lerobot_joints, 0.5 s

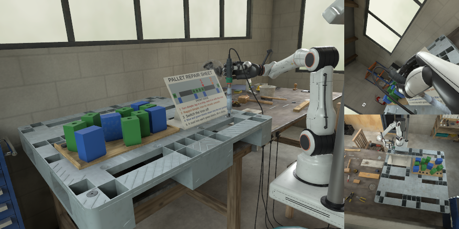R joints 39 0 106 55 114 -56, 539 -27 1269, 0 100 4, 100 0 6, 26, tips 22 45 176, 29 93 177, 6 92 177, -18 91 173, -40 93 155. Torso joints 373. Base. Camera -223 1093 1396, 72 -63 -28, -67 -74 -6
{"j1.pos": 39.1, "j2.pos": 0.5, "j3.pos": 106.4, "j4.pos": 55.4, "j5.pos": 113.9, "j6.pos": -55.7, "grip.pos": 19, "thumb_x.pos": 21.7, "thumb_y.pos": 45.1, "thumb_z.pos": 175.5, "index_x.pos": 29.4, "index_y.pos": 92.5, "index_z.pos": 177.2, "middle_x.pos": 5.8, "middle_y.pos": 92.2, "middle_z.pos": 177.3, "ring_x.pos": -17.9, "ring_y.pos": 91.0, "ring_z.pos": 172.9, "little_x.pos": -39.5, "little_y.pos": 92.7, "little_z.pos": 154.9, "t1.pos": 373.2, "forward.pos": 0.0, "left.pos": 0.0, "turn_left.pos": 0.0}

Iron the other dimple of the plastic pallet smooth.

{"j1.pos": 38.1, "j2.pos": 0.6, "j3.pos": 106.7, "j4.pos": 56.5, "j5.pos": 112.3, "j6.pos": -55.3, "grip.pos": 8, "thumb_x.pos": 25.2, "thumb_y.pos": 73.0, "thumb_z.pos": 165.6, "index_x.pos": 29.1, "index_y.pos": 76.1, "index_z.pos": 172.4, "middle_x.pos": 6.1, "middle_y.pos": 87.2, "middle_z.pos": 176.1, "ring_x.pos": -17.9, "ring_y.pos": 85.7, "ring_z.pos": 171.7, "little_x.pos": -39.5, "little_y.pos": 92.5, "little_z.pos": 154.9, "t1.pos": 373.5, "forward.pos": 0.0, "left.pos": 0.0, "turn_left.pos": 0.0}
